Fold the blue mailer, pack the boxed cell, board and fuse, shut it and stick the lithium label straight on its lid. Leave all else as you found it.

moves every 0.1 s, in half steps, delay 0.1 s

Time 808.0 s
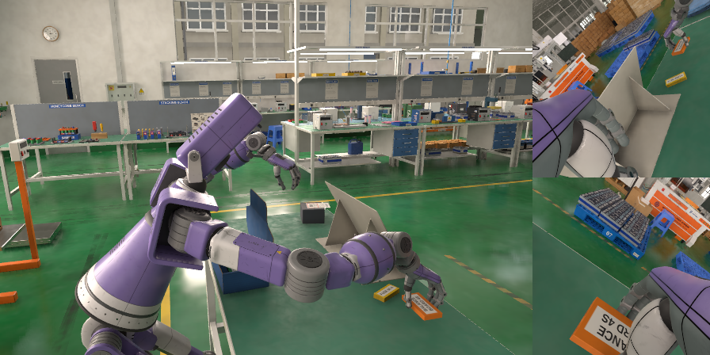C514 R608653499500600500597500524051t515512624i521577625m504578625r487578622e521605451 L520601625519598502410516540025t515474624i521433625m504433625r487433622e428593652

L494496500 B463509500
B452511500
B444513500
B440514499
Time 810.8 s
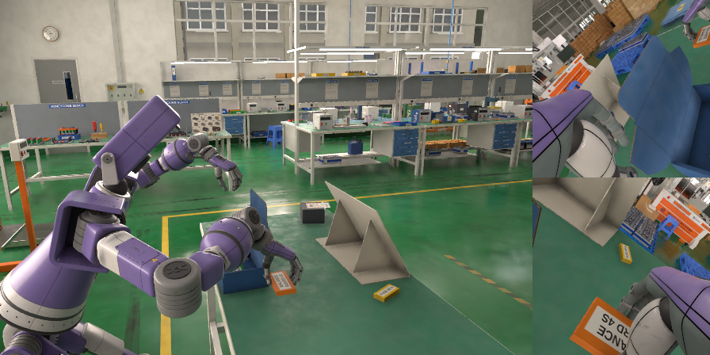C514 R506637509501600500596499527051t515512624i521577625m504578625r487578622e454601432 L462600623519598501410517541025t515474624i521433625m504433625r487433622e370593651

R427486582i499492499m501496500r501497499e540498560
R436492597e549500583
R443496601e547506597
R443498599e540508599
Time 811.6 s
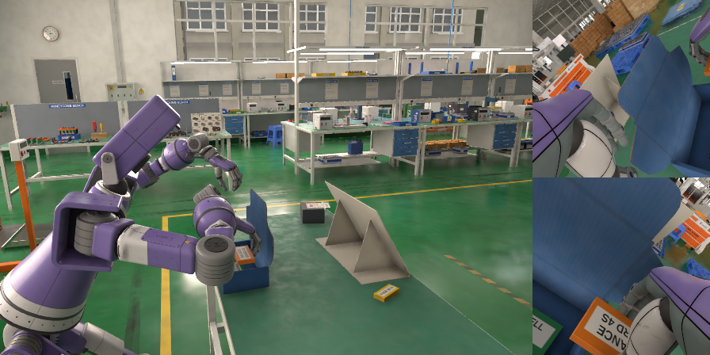C514 R478633548500600500596500529051t516512624i520578625m505578626r488577621e469602468 L462601623519598502410516541025t515474624i521433625m504433625r487433622e370593651

R472514608e501474606
R479516606e495462600
R484514587e491470580
R488510563
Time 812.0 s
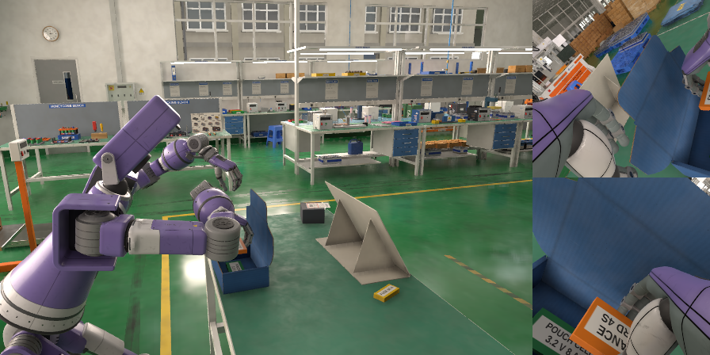C514 R471636571500600500596500529051t516512624i520578625m505578626r488577621e470597492 L462600623519598502410516541025t515474624i521433625m504433625r487433622e370593651

R494504531
R500500508
hold
hold
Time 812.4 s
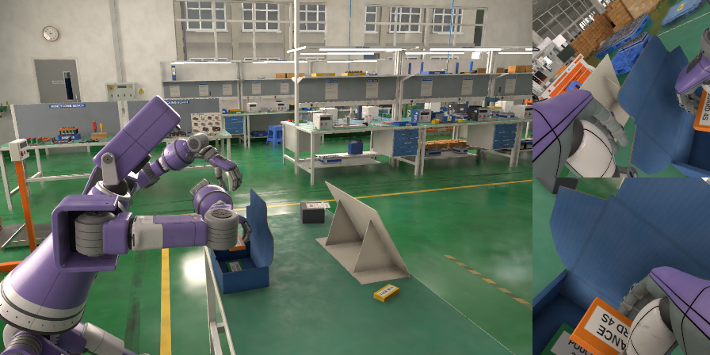C514 R469638580500600500596500530051t516512624i520578625m505578626r488577621e468596500 L462600623519598502410517541025t515474624i521433625m504433625r487433622e370594651

hold
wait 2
R502500499
hold
hold
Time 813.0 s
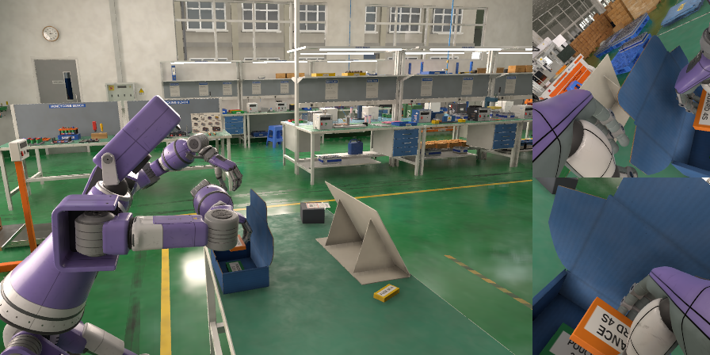C514 R470638579500600501595500530051t516512624i520578625m505578626r488577621e468596499 L462601623519598501410517541025t515474624i521433625m504433625r487433622e370594651

Ri500492499m500496499r500498500
hold
R502522501
R506562502
R506590500
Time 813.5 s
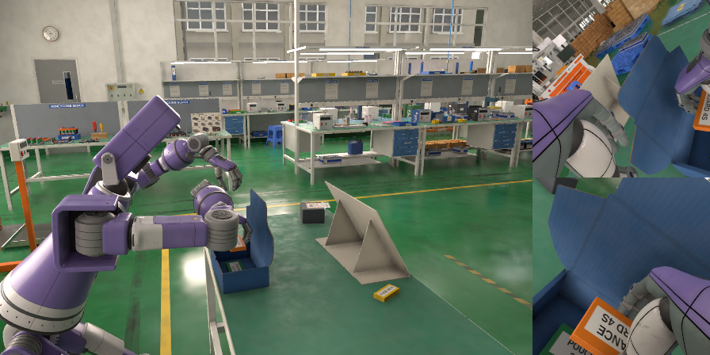C514 R470639579500600500595500530051t516512624i521578625m504578625r488577622e468597499 L462601623519598502410517541025t515474624i521433625m504433625r487433622e370594651

R502596499e493544496
R500580500500500500500
R500546500
R500522500
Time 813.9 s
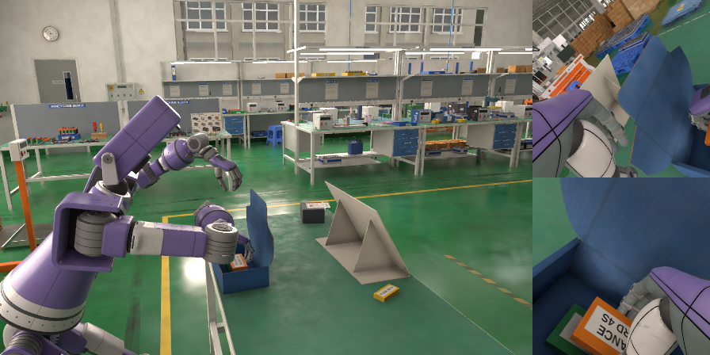C514 R471657579500600500595500530051t516512624i521578625m504578625r488577622e467606499 L462600623519598502410517541025t515474624i521433625m504433625r487433622e370593651

R500516500
R500512500t500508500i500496500m500498500r500499500
Rt501500500i500499500m500499500r500499500
Rt500499500i500501500m500501500r500501500
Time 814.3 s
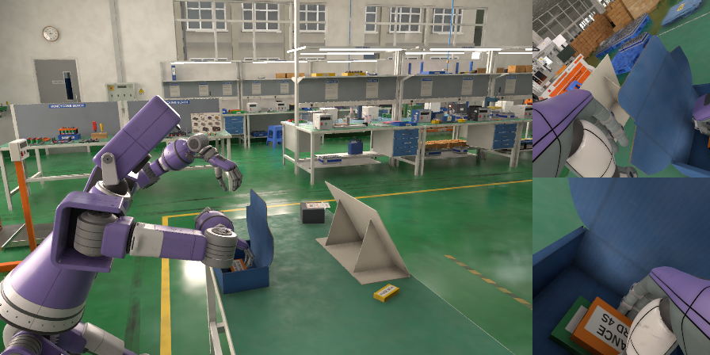C514 R471663579500600500595500530051t516512624i521578625m504578625r488578622e466609498 L462601623519598502410517541025t515474624i521433625m504433625r487433622e370593651

Rt500499500i500502500m500502500r500502500
Rt499499500i500502500m500503500r500503500
Rt500498500i500503500m500503500r500503500
Rt500493500i500509500m500509500r500510500
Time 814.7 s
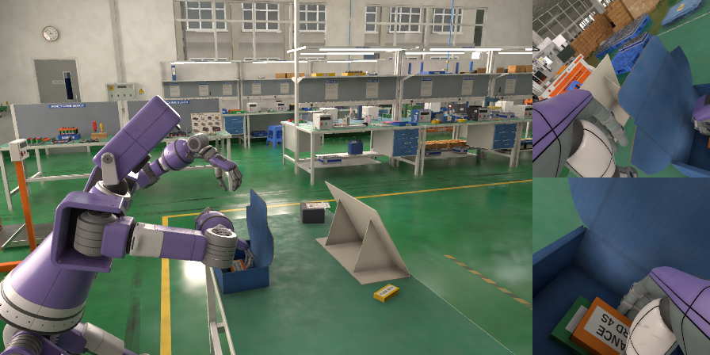C514 R471663579500600500595500530056t516509625i521580626m504580626r488579622e466609498 L462601623519598502410517541025t515474624i521433625m504433625r487433622e370593651

Rt500494500i500510500m500509500r500511500
Rt499496500
hold
hold
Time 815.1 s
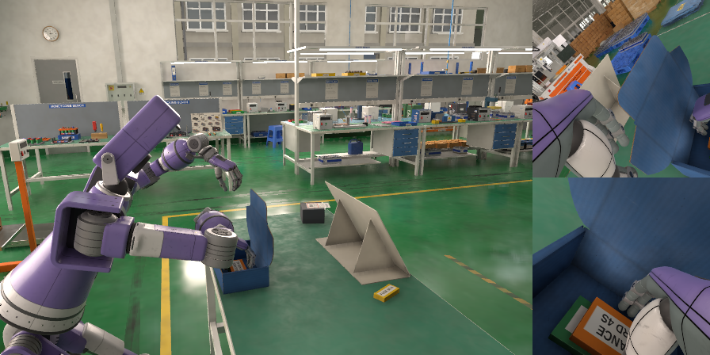C514 R471663579500600500595500530072t515503625i521590626m504590626r488591622e466609498 L462601623519598501410517541025t515474624i521433625m504433625r487433622e370593651

hold
R500484500
R500466500
R500446500
R500432500e508462502
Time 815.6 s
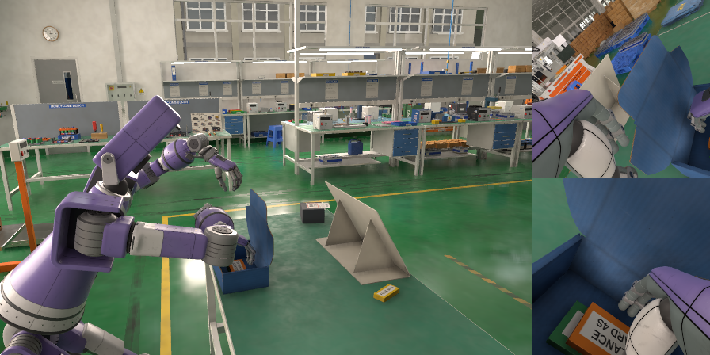C514 R471658579500600500595500530072t515503625i521590626m504590626r488591622e467607498 L462601623519598501410517541025t515474624i521433625m504433625r487433622e370593651

R500426500e507456504
R499424496t500497500i500503500m500504500r500503500e506456500
R494426469500496500500t500491500i500509500m500510500r500509500
R488424441500492500500t500487499i500513499m500515500r500513500
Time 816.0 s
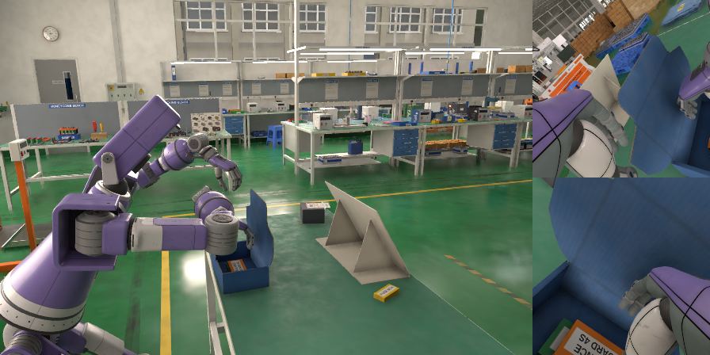C514 R471644579500600500595500530074t515502625i521591626m504591626r488592622e468599498 L462601623519598501410517541025t515474624i521433625m504433625r487433622e370593651

R488424427499490502500t500489498i500511498r500509500
R487422424499490502500r500507500
R487424424499490502500m500502499e504442429
R491424425499490502500i500501500e500430421
